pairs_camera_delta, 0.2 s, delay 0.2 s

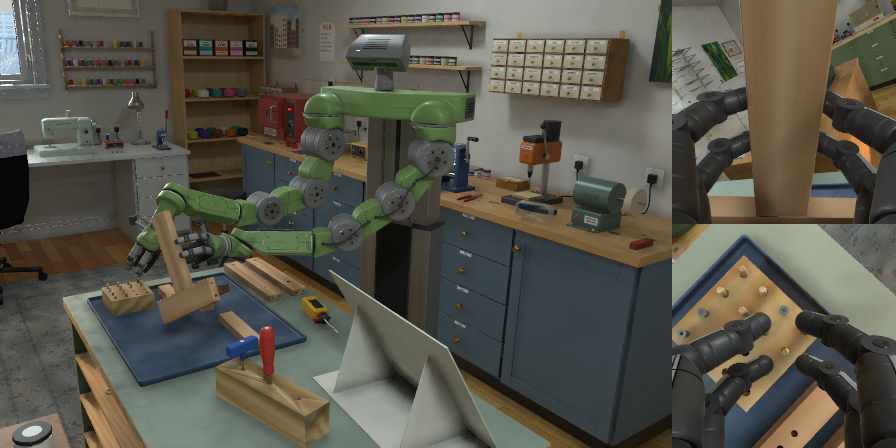R -588 129 1816, -50 79 34, 21 -27 94, 17, tips 18 -16 146, 18 16 147, -18 16 147, -18 -17 146. L -412 71 1549, -55 6 -83, -76 36 54, 42, tips 18 30 145, 18 -29 144, -18 -29 144, -18 30 145. Base. Camera 747, 2 -96 -28

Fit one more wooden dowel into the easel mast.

R: position x=-1 y=+3 z=+1 grip=-1 thumb thumb_x=+0 thumb_y=-1 thumb_z=+0 index index_x=+0 index_y=+0 index_z=+0 middle middle_x=+0 middle_y=+1 middle_z=+0 ring ring_x=+0 ring_y=+0 ring_z=+0 | L: position x=+1 y=-1 z=+0 rotation rx=-0.3 ry=+0.1 rz=-0.2 grip=-15 thumb thumb_x=+0 thumb_y=-47 thumb_z=-28 index index_x=+0 index_y=+60 index_z=-44 middle middle_x=+0 middle_y=+60 middle_z=-44 ring ring_x=+0 ring_y=-61 ring_z=-46 | base forward=+0 left=+0 turn_left=+0.0
